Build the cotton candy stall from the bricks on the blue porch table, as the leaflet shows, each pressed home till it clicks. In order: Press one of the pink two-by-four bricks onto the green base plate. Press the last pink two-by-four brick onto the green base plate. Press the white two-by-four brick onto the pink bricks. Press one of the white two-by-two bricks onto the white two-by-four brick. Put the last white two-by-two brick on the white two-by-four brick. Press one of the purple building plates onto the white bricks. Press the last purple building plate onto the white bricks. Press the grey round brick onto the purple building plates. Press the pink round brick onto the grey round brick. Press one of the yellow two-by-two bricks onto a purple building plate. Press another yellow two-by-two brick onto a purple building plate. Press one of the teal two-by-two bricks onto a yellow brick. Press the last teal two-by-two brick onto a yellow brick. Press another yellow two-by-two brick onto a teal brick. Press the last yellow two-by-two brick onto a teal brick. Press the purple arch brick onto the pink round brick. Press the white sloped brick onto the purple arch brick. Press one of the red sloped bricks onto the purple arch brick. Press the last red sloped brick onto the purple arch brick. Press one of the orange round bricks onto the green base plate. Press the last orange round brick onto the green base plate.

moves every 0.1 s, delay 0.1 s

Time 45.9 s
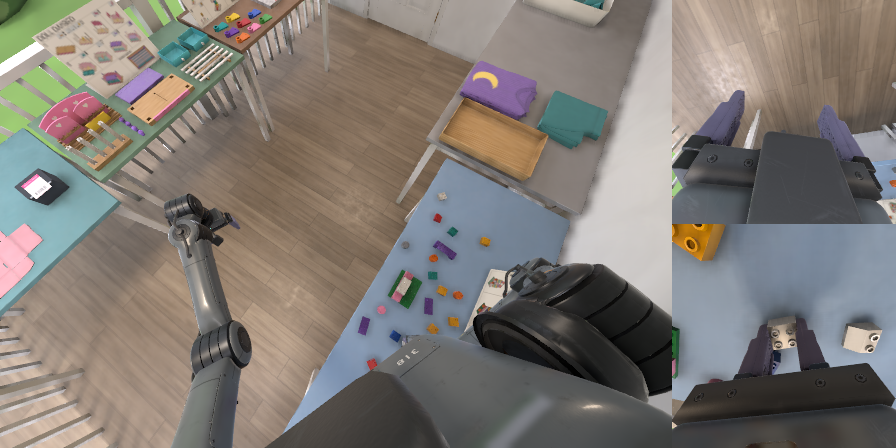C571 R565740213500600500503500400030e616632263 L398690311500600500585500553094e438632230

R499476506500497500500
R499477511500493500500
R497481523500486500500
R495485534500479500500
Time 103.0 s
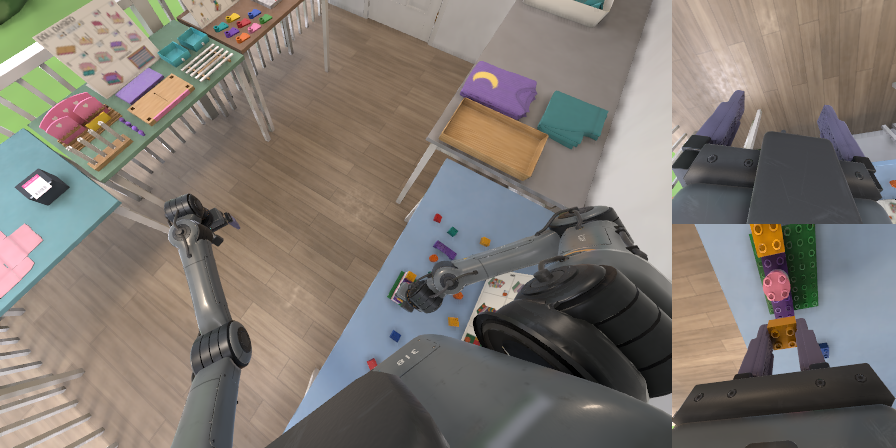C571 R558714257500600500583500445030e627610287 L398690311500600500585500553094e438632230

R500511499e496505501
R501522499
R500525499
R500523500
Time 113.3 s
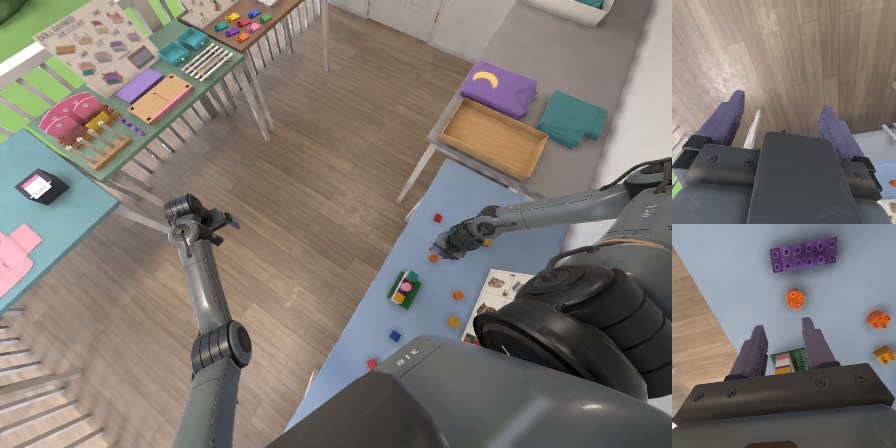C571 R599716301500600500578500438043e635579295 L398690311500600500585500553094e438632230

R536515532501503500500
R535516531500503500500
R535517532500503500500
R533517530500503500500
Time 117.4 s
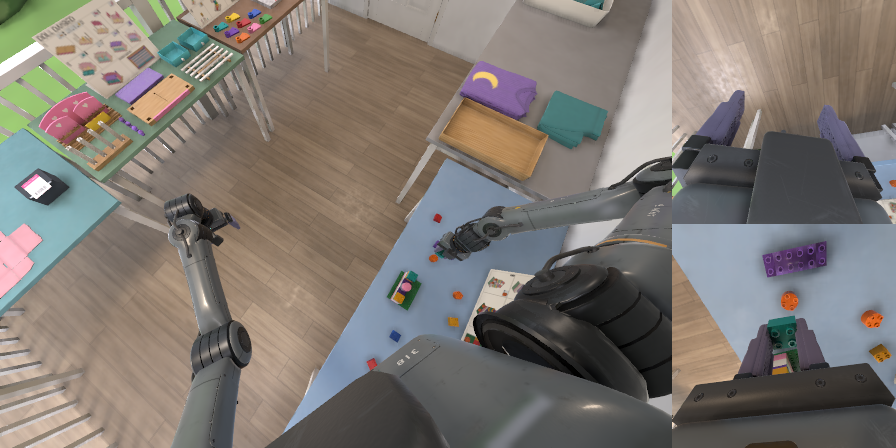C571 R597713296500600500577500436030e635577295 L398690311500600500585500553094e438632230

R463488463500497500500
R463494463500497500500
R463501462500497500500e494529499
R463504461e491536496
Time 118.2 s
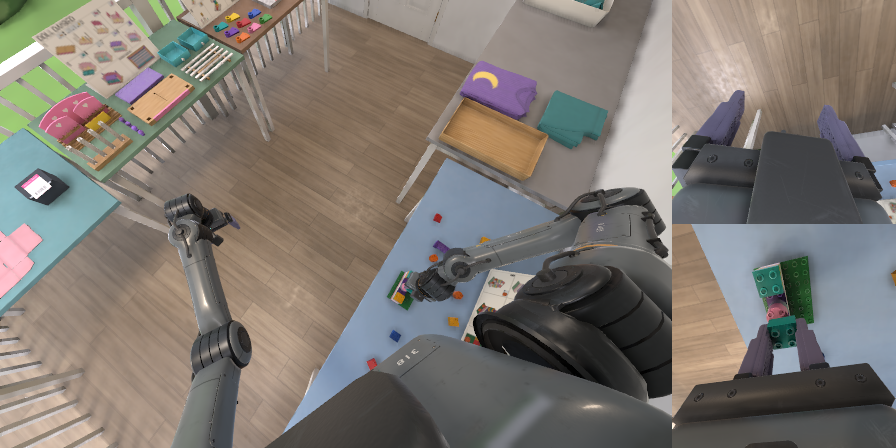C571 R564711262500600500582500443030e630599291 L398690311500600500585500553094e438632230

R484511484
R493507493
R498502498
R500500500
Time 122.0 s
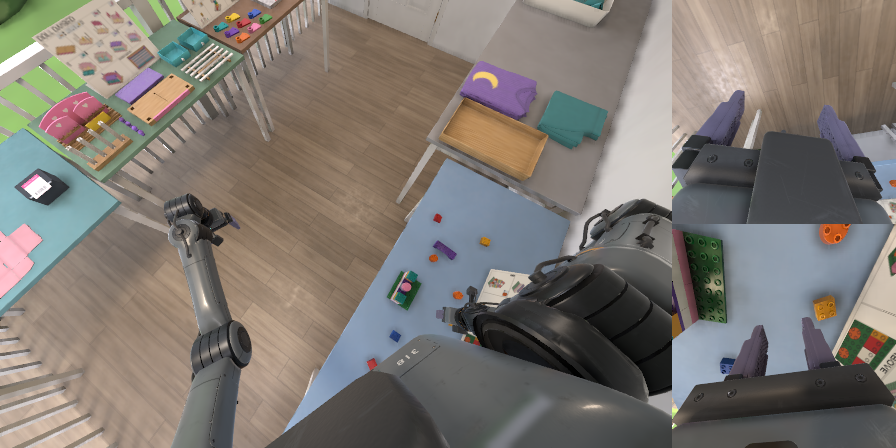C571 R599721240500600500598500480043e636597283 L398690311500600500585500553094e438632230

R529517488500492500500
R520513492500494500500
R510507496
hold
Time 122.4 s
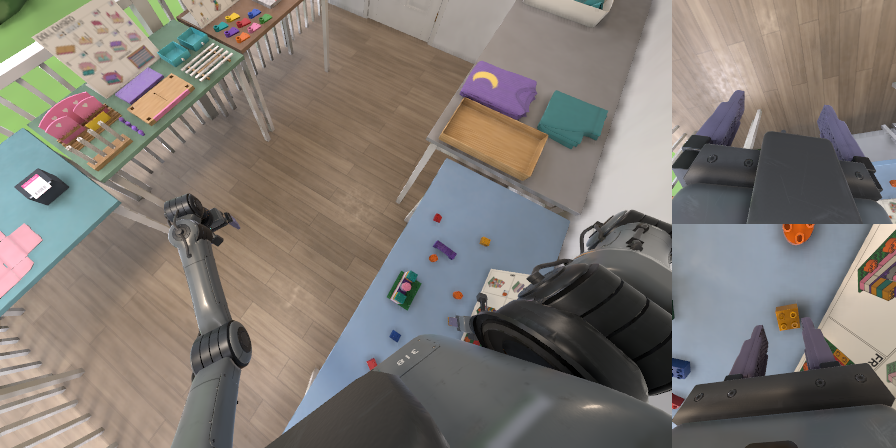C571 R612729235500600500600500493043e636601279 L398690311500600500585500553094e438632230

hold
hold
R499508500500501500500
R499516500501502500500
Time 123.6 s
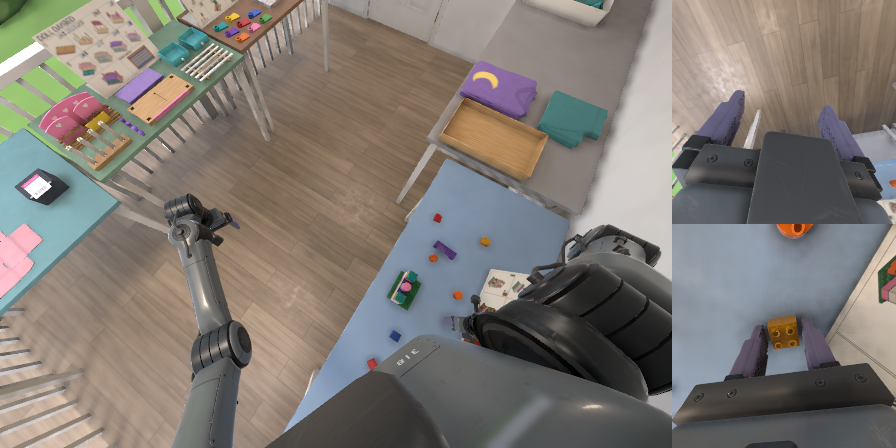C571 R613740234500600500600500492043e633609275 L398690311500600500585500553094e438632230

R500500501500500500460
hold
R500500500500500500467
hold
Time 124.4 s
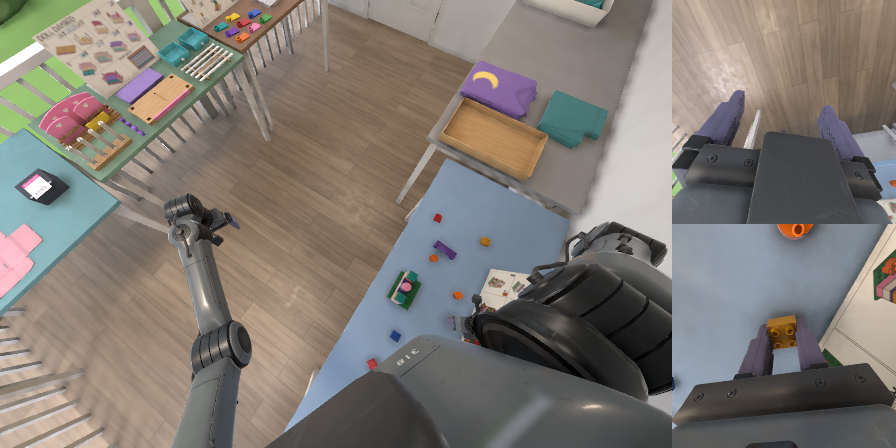C571 R612736234500600500600500492030e634607276 L398690311500600500585500553094e438632230

R489472504500503500500
R477474509500506500500
R466477514500509500500
R459479517500511500500
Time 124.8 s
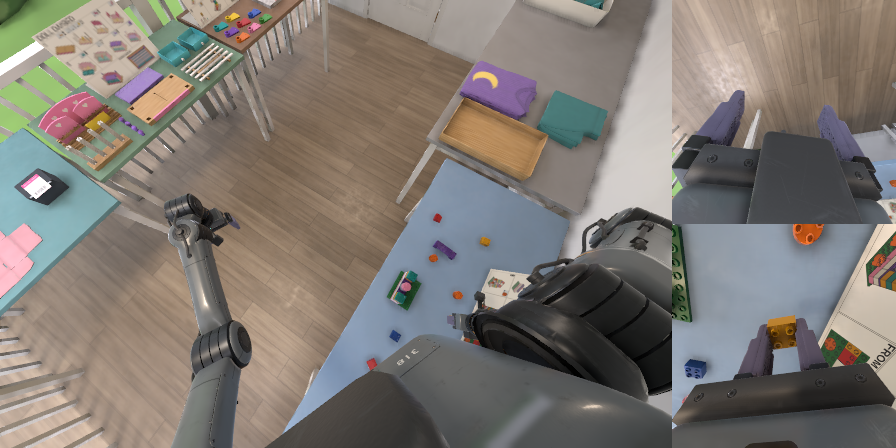C571 R605724237500600500599500485030e636599280 L398690311500600500585500553094e438632230

R457479517500511500500e496495512
R455480518500511500500
R455482518500512500500
R455484518500512500500
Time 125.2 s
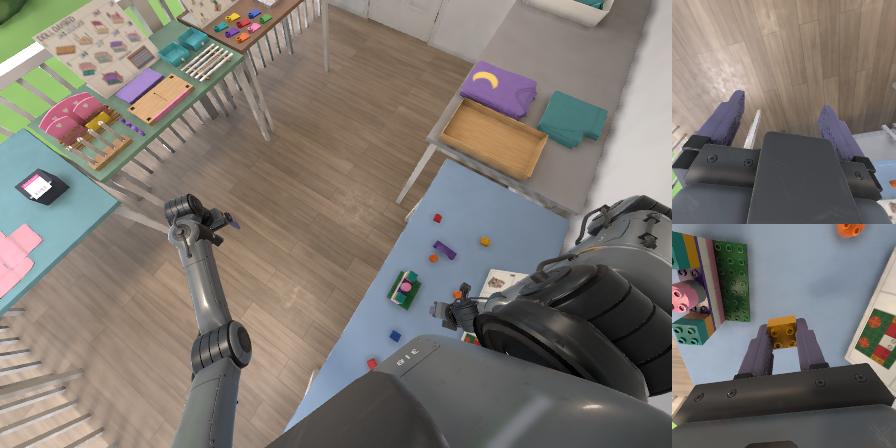C571 R585715245500600500595500468030e635597285 L398690311500600500585500553094e438632230

R454487518500512500500
R454495518500512500500
R457503517500511500500
R469508513500509500500
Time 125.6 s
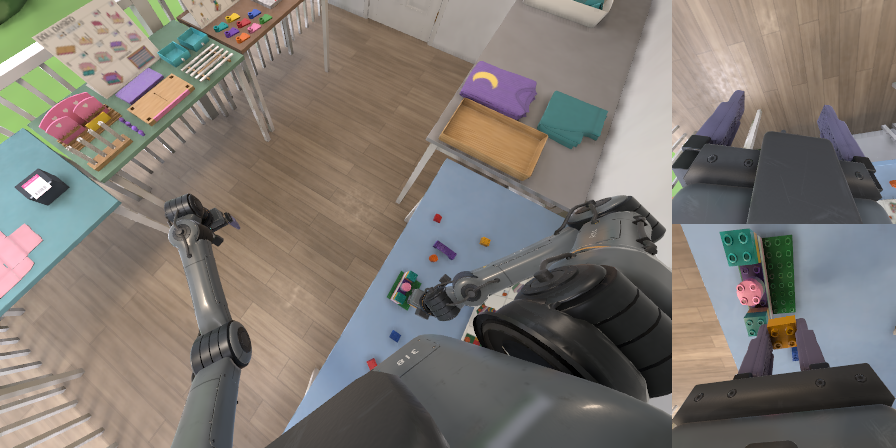C571 R565711253500600500587500451030e631602288 L398690311500600500585500553094e438632230

R481511508500506500500
R492507503
R498502500
R500500500
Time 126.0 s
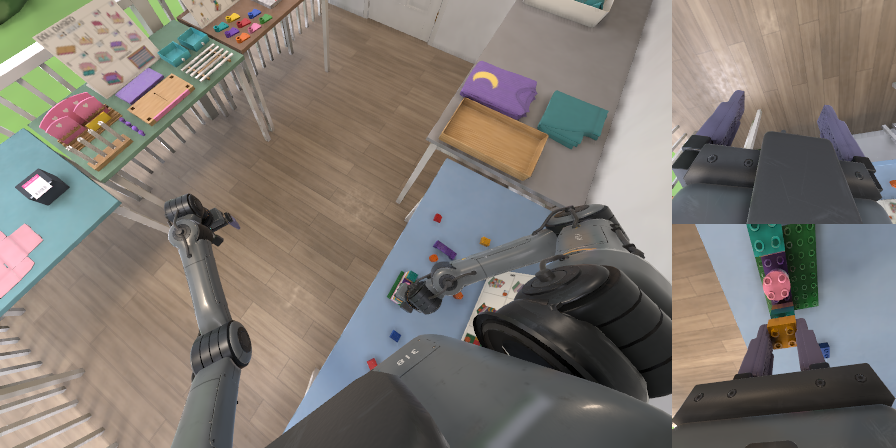C571 R558714256500600500583500445030e626610288 L398690311500600500585500553094e438632230

hold
R500501500
R500503499
R500506499499500500500
R500507500
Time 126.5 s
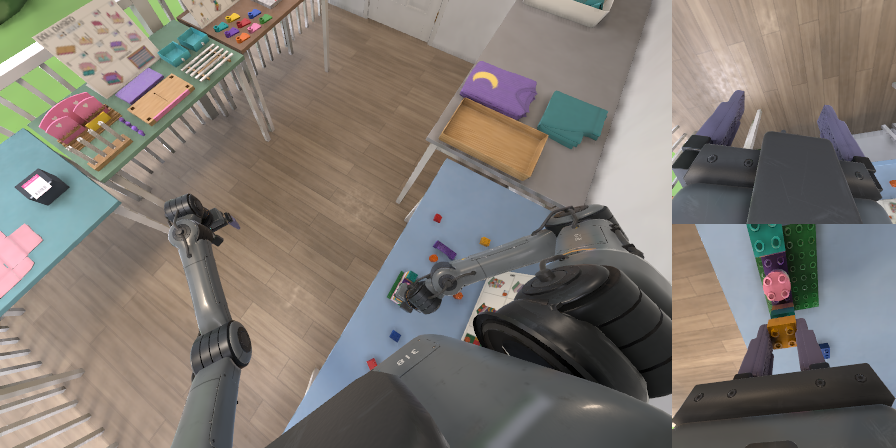C571 R558715256500600500583500445030e625610287 L398690311500600500585500553094e438632230

R500506501
R501507500
R501509500
hold
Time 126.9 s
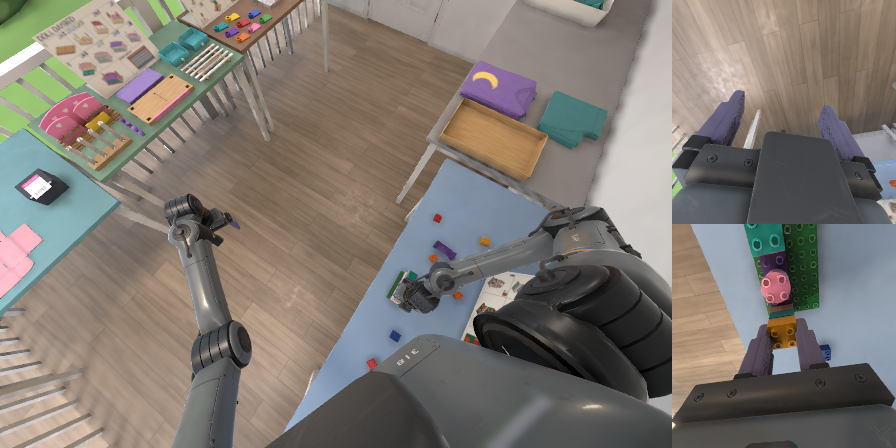C571 R558718256500600499583500445030e625612287 L398690311500600500585500553094e438632230

hold
R501504500
R501501500500500500513
hold
hold
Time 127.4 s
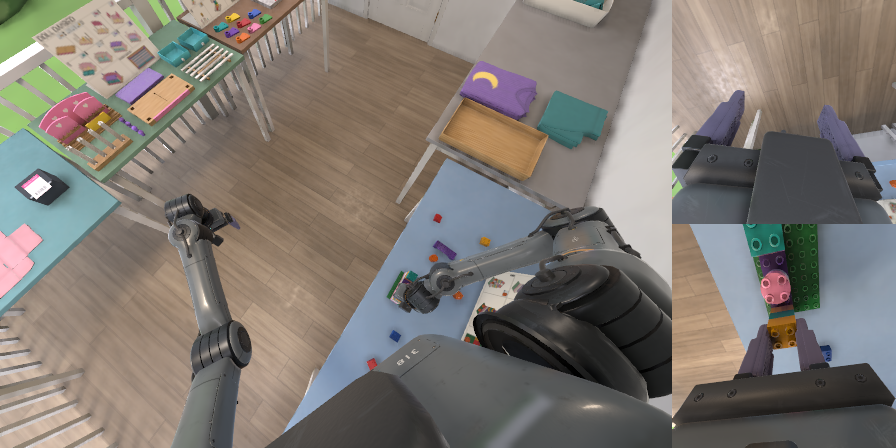C571 R558718256500600500583500444030e625612287 L398690311500600500585500553094e438632230

hold
hold
hold
R500497500
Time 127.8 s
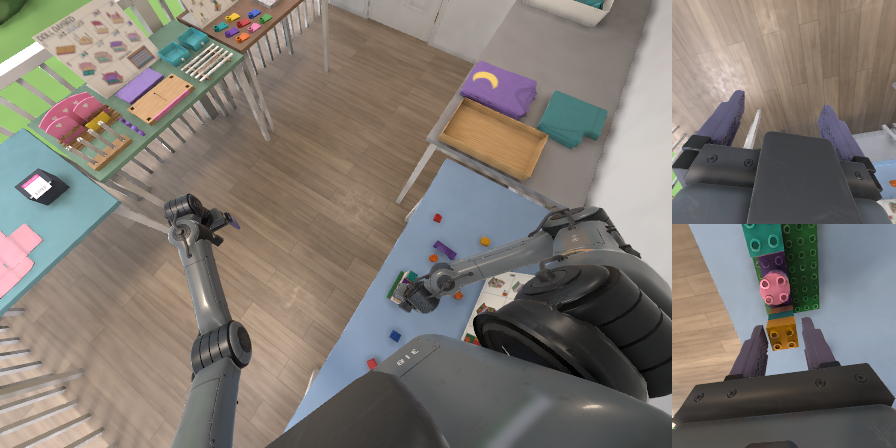C571 R558718256500600500583500445043e625612287 L398690311500600500585500553094e438632230

R500487500
R502478502
R508479505
R515484508
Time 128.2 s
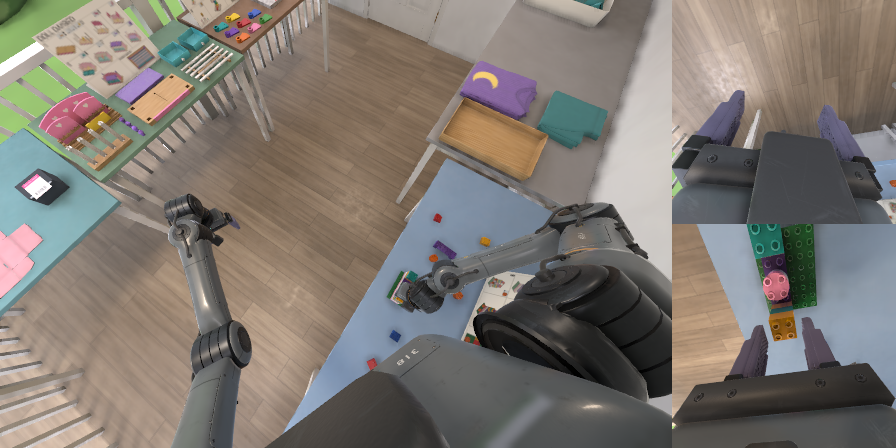C571 R559712257500600500583500444043e626609288 L398690311500600500585500553094e438632230

R527490515500499500500
R537495521
R542499524500499500500
R543503525500499500500
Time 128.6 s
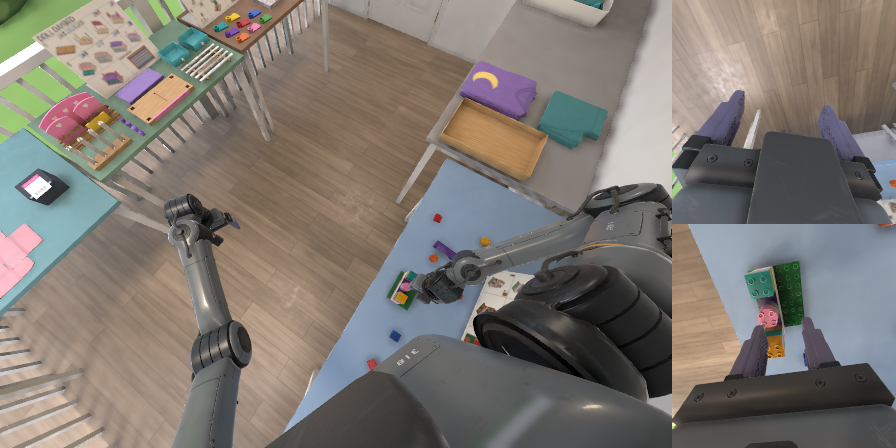C571 R572708264500600500584500445043e632595291 L398690311500600500585500553094e438632230

R543505525500499500500
R544506525500499500500
R544507525500499500500
R544507524500499500500
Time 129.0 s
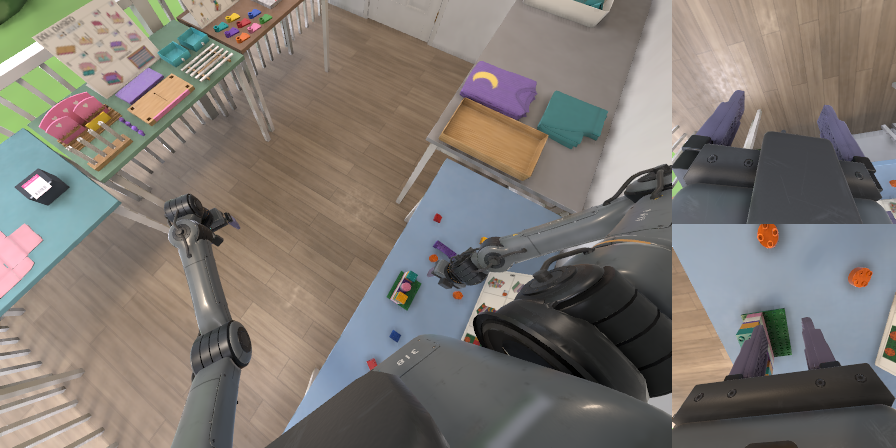C571 R592710276500600500585500447043e636580293 L398690311500600500585500553094e438632230

R543508524500499500500
R543509525500499500500
R543509525500499500500
R543510524500499500500
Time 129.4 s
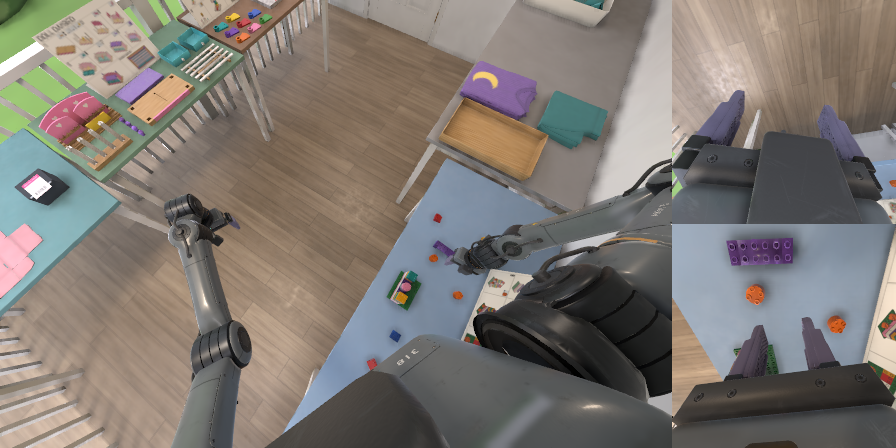C571 R611714287500600500585500448043e637573294 L398690311500600500585500553094e438632230

R543511524
R542512524501499500500
R542512524
R542512524500499500500
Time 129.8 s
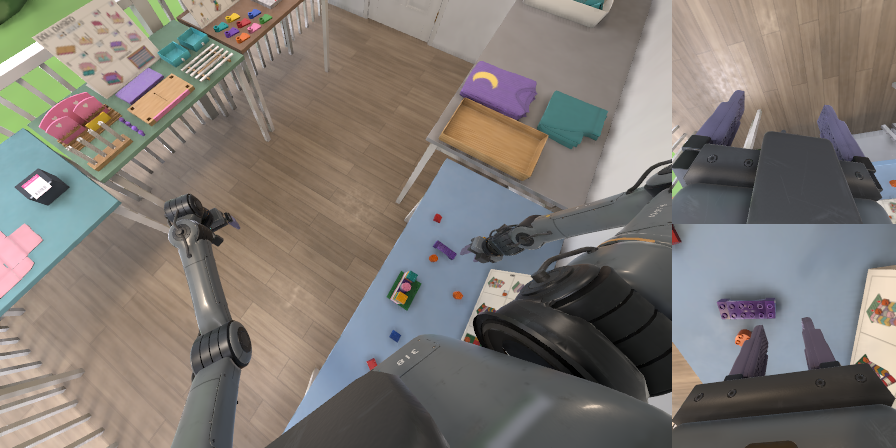C571 R630719297500600500586500449043e637573293 L398690311500600500585500553094e438632230

R542513525
R541514524500499499500
R541514523
R539513522500499500500
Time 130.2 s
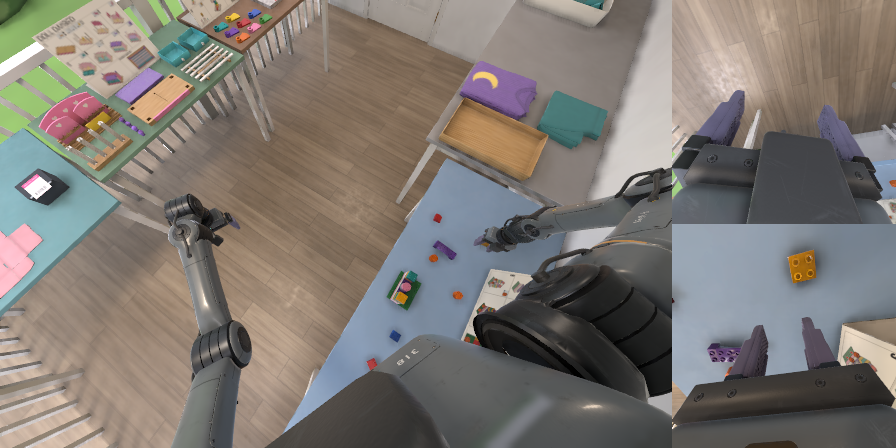C571 R649725308500600500587500451043e636581292 L398690311500600500585500553094e438632230

R531510518
R522507513501499499500
R512503507
hold
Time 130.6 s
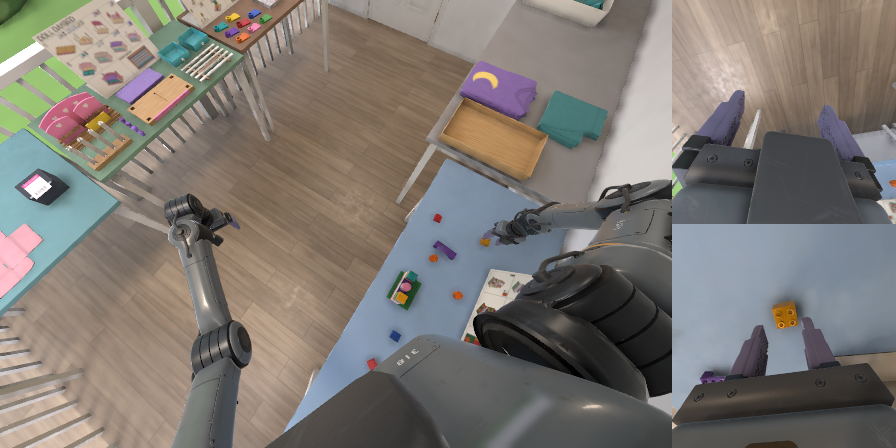C571 R662729315500600500588500452043e634591290 L398690311500600500585500553094e438632230

R500500500
hold
R500502500
R501508500500499500500
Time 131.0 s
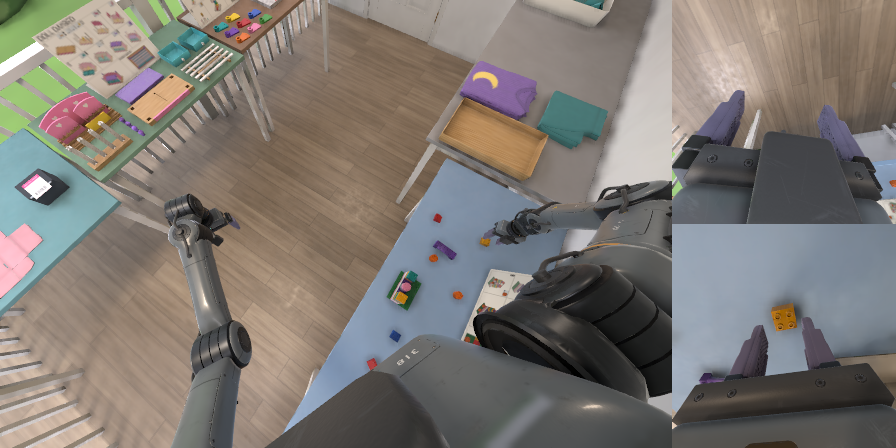C571 R662729315500600500588500452043e634592290 L398690311500600500585500553094e438632230

R500515500500497500500
R499519499
R499520500
R500516500
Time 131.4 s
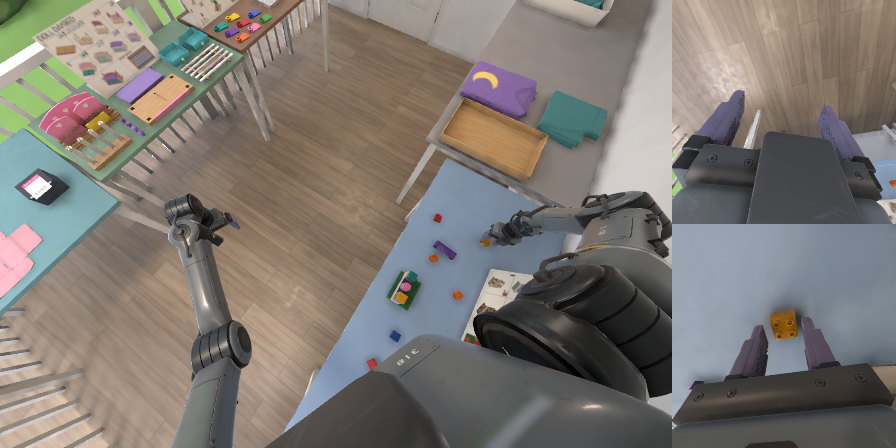C571 R662736315500600500589500454043e632599289 L398690311500600500585500553094e438632230

R500511500500500500460
R501505500500500500460
R500501500500500500460
R500500500
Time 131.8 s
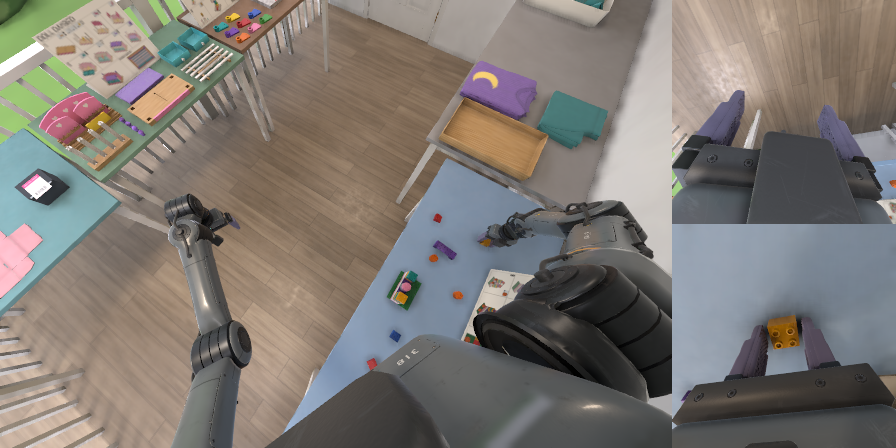C571 R662740315500600500589500454043e628606288 L398690311500600500585500553094e438632230

hold
R500500500500500500469
R500498500
R500488500
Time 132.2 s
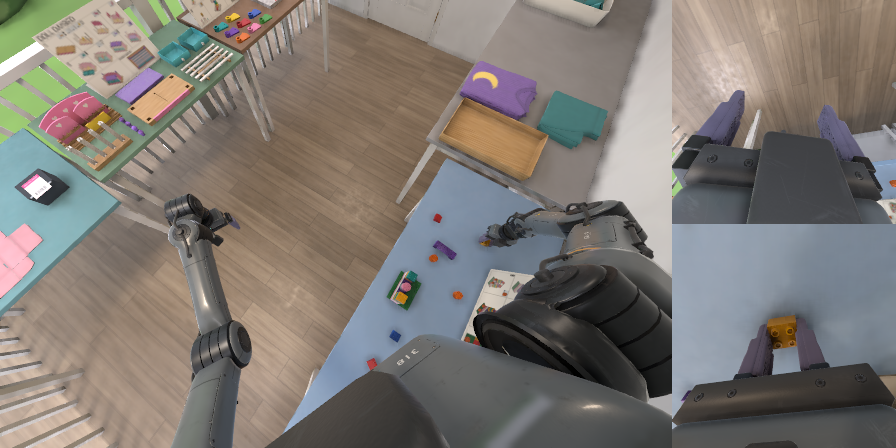C571 R662740315500600500589500454030e628606288 L398690311500600500585500553094e438632230

R500478500
R496474499500497500500
R487476494500494500500
R474480488500489500500
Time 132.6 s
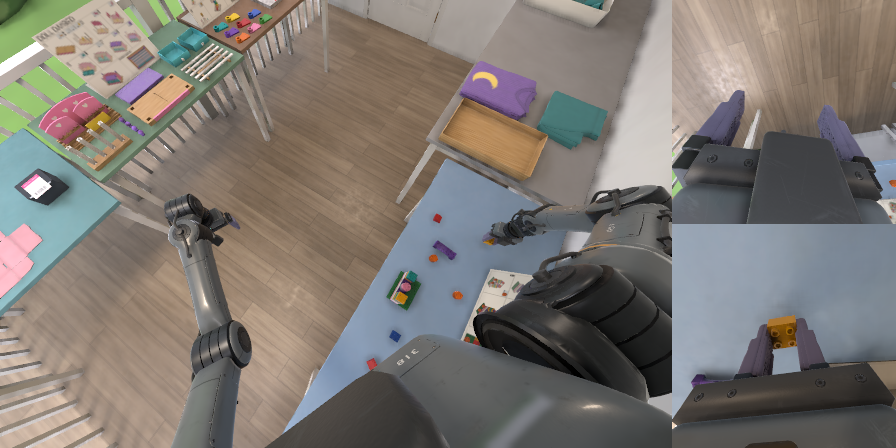C571 R660731315500600500590500457030e633595290 L398690311500600500585500553094e438632230

R464483484499483501500
R457485482499480501500
R455485481500480500500
R454485480500479500500
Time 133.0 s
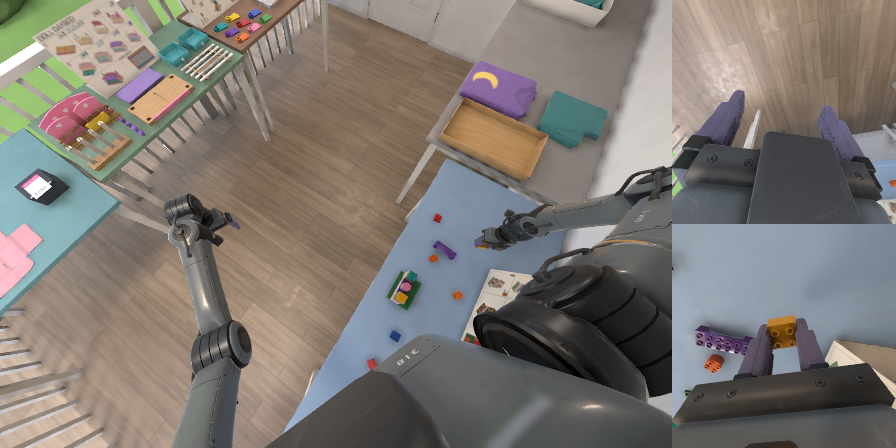C571 R644723307500600500598500482030e636580293 L398690311500600500585500553094e438632230

R453486480499479501500
R453487480499479501500
R454488480500479500500
R453489480500478500500
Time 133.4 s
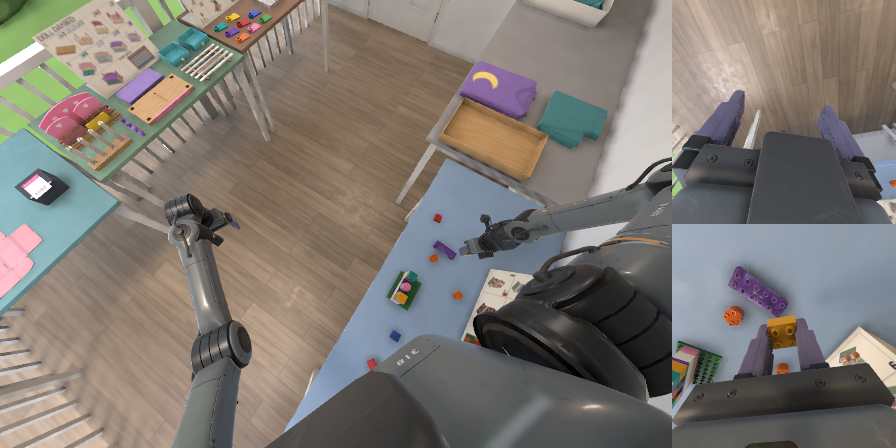C571 R623717298500600500599500515030e637573294 L398690311500600500585500553094e438632230

R453490479500478500500
R453491480500479500500
R453493479499479500500
R452494480499478501500
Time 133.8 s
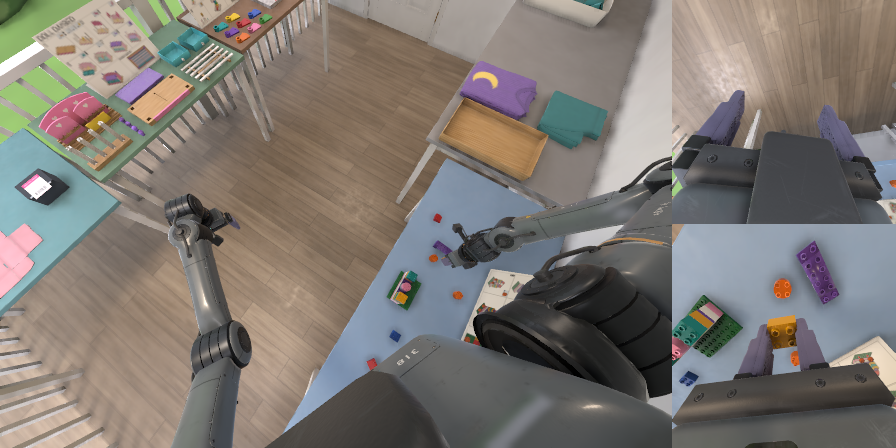C571 R602712289501600500588499547030e636573294 L398690311500600500585500553094e438632230

R452494480500478501500
R453496479500479500500e492526503
R455498480500480500500e489530504
R464499486500483500500e490527502
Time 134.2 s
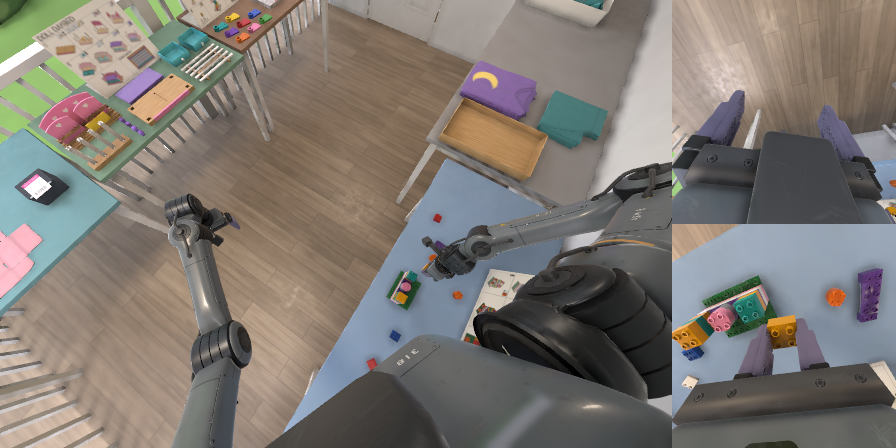C571 R580710280500600500568500574030e634583295 L398690311500600500585500553094e438632230

R476500489500488500500
R487500494500494500500
hold
hold
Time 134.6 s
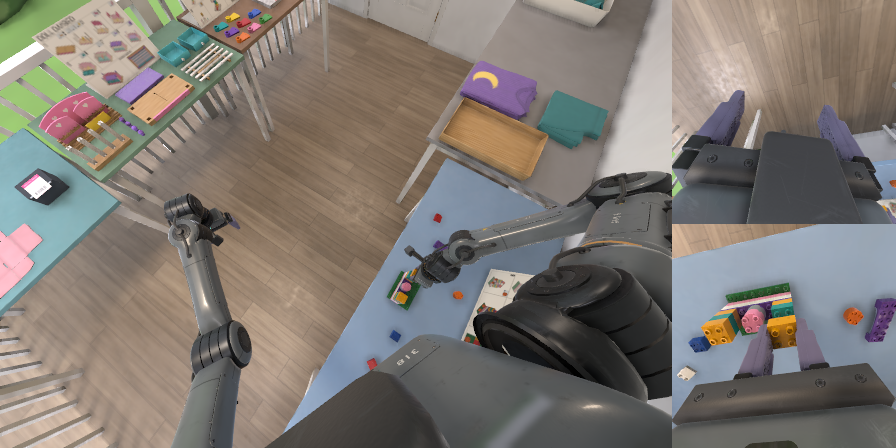C571 R571710276500600500556500583030e631592295 L398690311500600500585500553094e438632230

hold
hold
R500506500
R500513499
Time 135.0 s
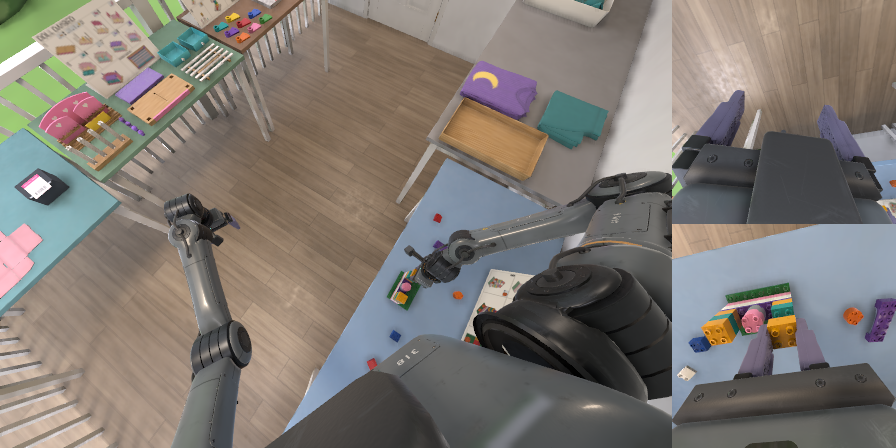C571 R571710276500600500556500583030e631592295 L398690311500600500585500553094e438632230

R500515499
R500513500
R501510500
R500507500
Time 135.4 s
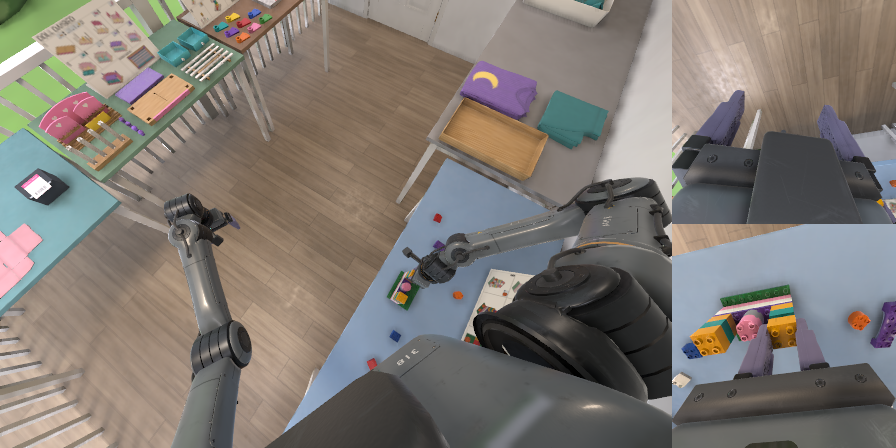C571 R571716276500600500556500583030e630596294 L398690311500600500585500553094e438632230

R500507500
R500509500
R500508500
hold
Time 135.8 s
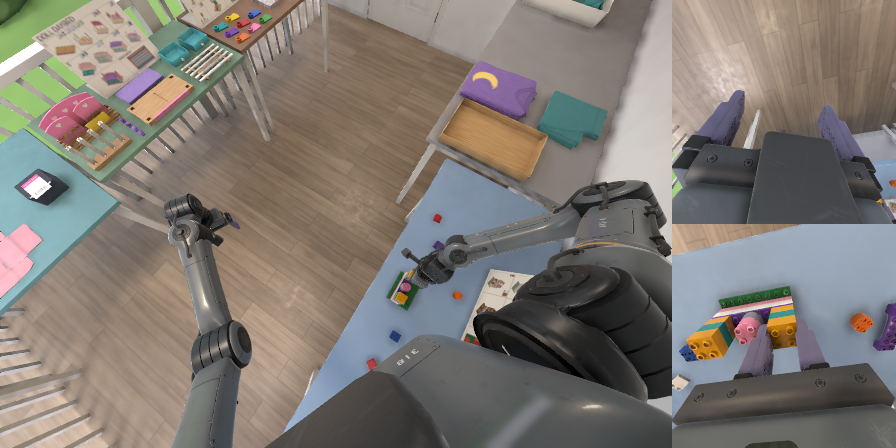C571 R571718276500600500556500583030e629597294 L398690311500600500585500553094e438632230

hold
R500504500
R500501500500500500513
hold
hold
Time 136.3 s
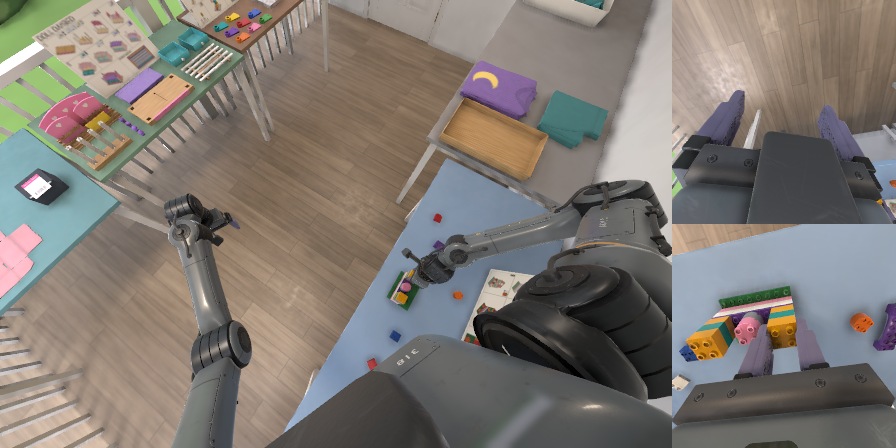C571 R571717276500600500556500583030e629597294 L398690311500600500585500553094e438632230

hold
hold
hold
R500498500
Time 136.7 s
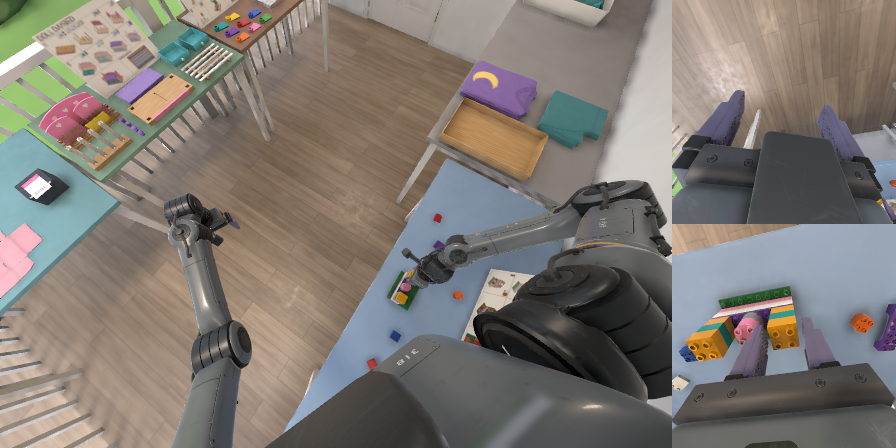C571 R571718276500600500556500583043e629597294 L398690311500600500585500553094e438632230

R501488500
R502479502
R507479506
R513483509500501500500
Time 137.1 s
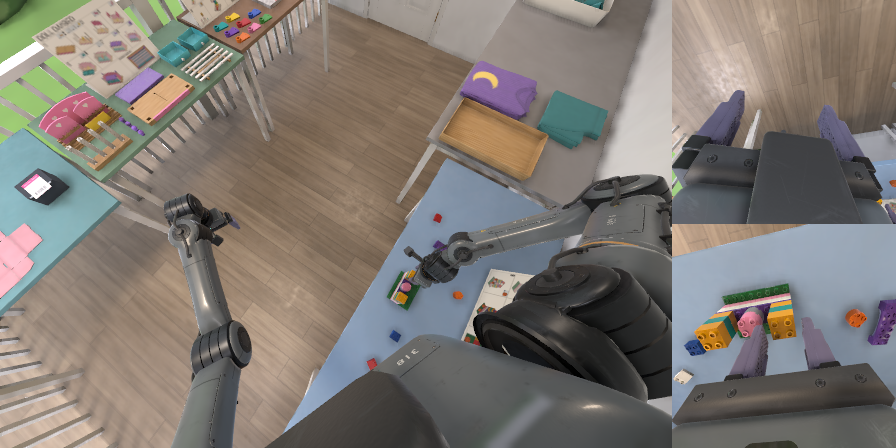C571 R572712277500600500556500583043e631593295 L398690311500600500585500553094e438632230

R523488515
R532494521500502500500
R536501524500503500500
R535508523
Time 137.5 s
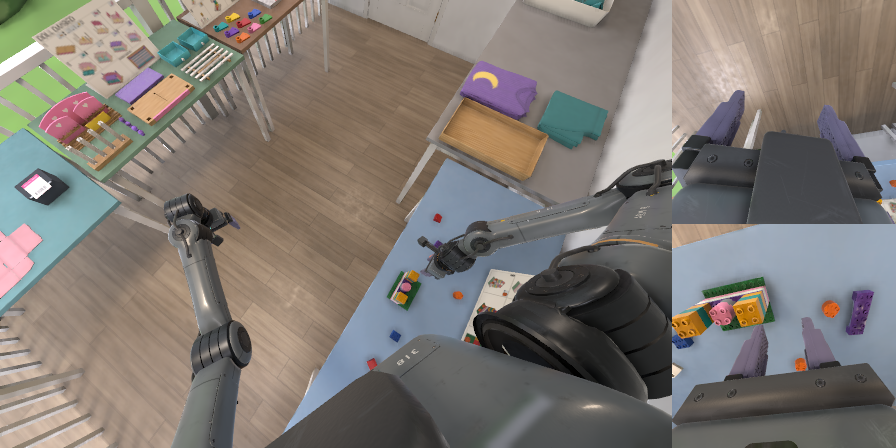C571 R583707284500600500558500581043e634581295 L398690311500600500585500553094e438632230

R534516523500502500500
R534522523500503500500
R534525522
R533525522500502500500
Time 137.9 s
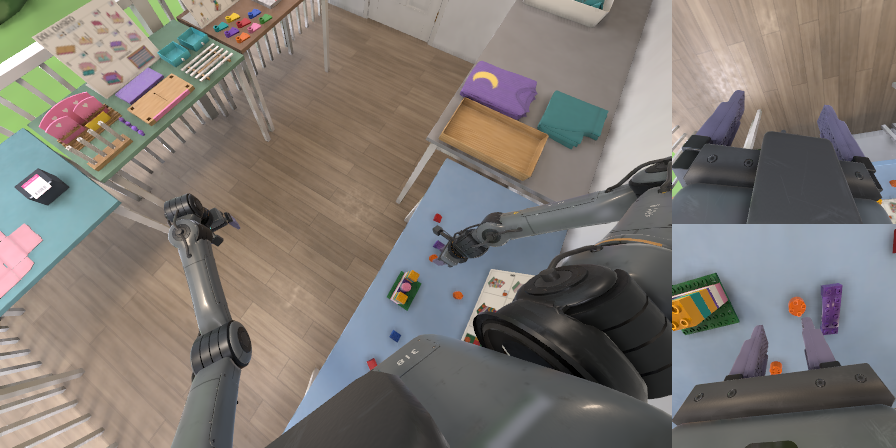C571 R597714294500600500561500580043e635578295 L398690311500600500585500553094e438632230

R532525522500503500500
R530525521
R523520516500501500500
R516514510500501500500
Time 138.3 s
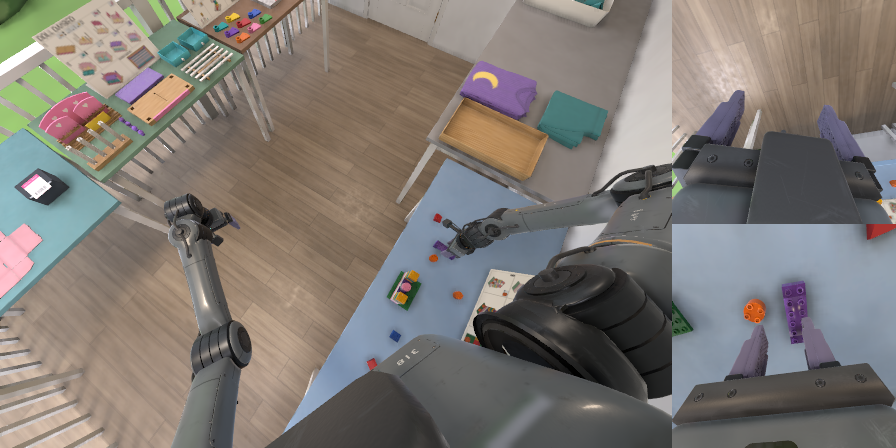C571 R613727304500600500563500578043e634584294 L398690311500600500585500553094e438632230

R508507506
R502502502
hold
hold
R500508499500501499500
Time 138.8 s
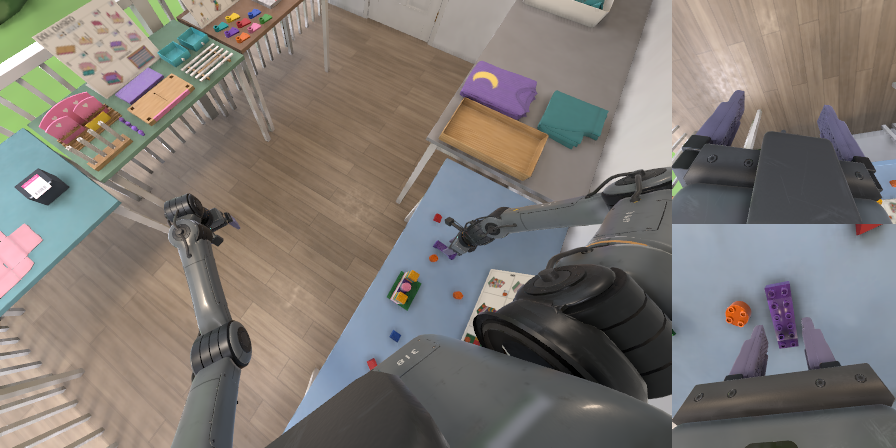C571 R616729306500600500564501577043e633587294 L398690311500600500585500553094e438632230

R500516499
R499520499
R500519500
R500515500
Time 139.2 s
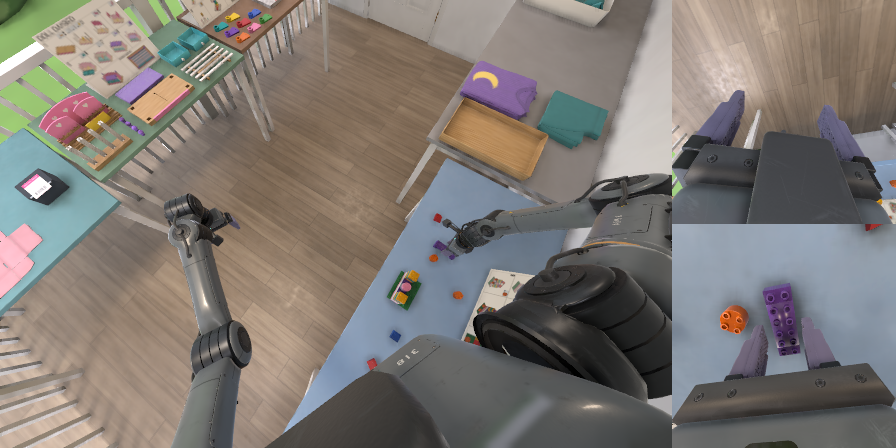C571 R616735306500600500564500577043e632592294 L398690311500600500585500553094e438632230

R500510500500500500460
R500505500500500500460
R500501500501500500460
R500500500
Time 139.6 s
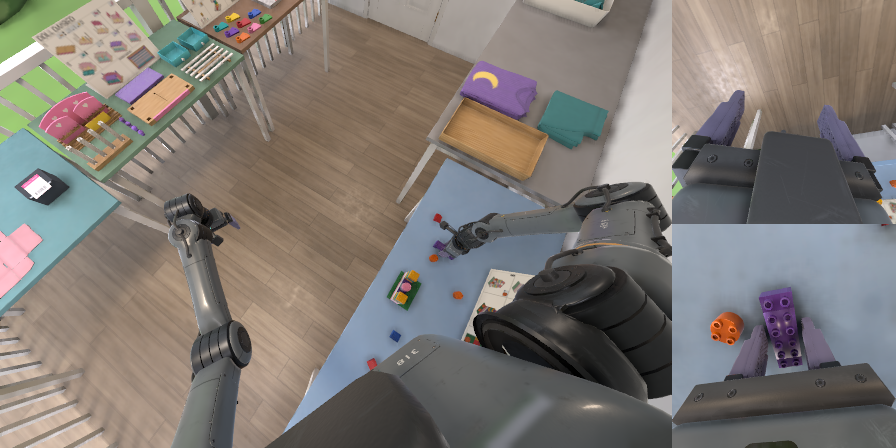C571 R616740306500600500564500577043e630597293 L398690311500600500585500553094e438632230

hold
R500500500499500500467
R500498500
R500488500
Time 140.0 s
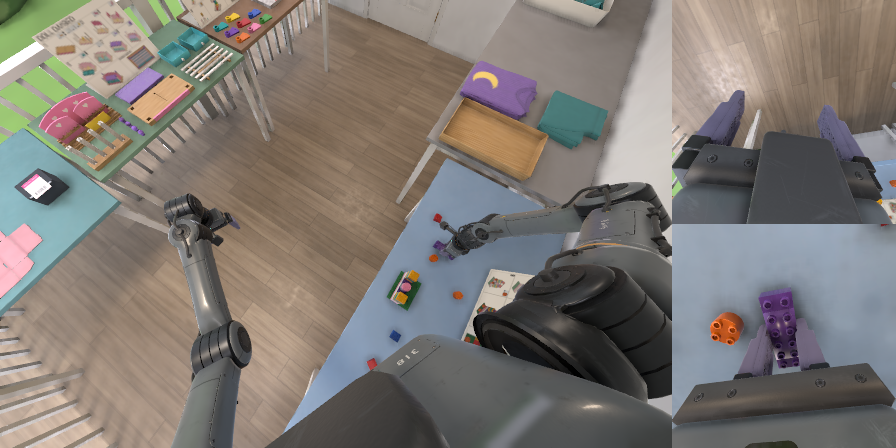C571 R616740306500600500564500577030e630597293 L398690311500600500585500553094e438632230

R499478499500501500500
R496472497500504500500
R490471492500509500500
R480471484500516500500
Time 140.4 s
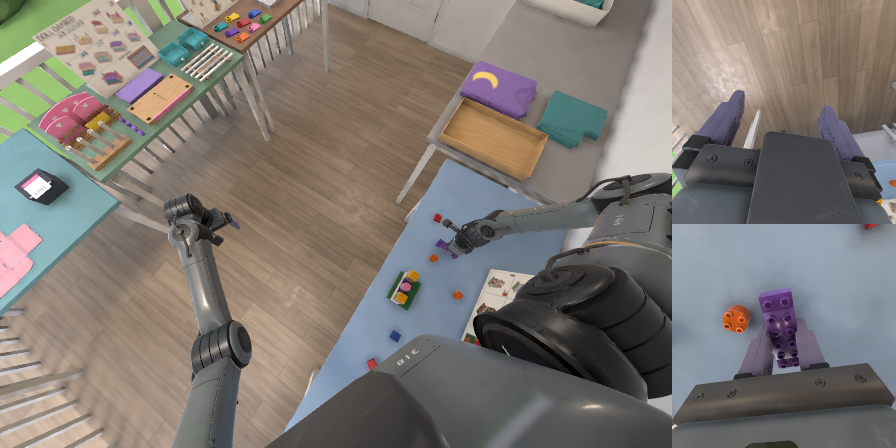C571 R615731305500600500566500575030e633589294 L398690311500600500585500553094e438632230

R471471478500523500500
R467471475500527500500
R467471474500528500500
R466472473500528501500
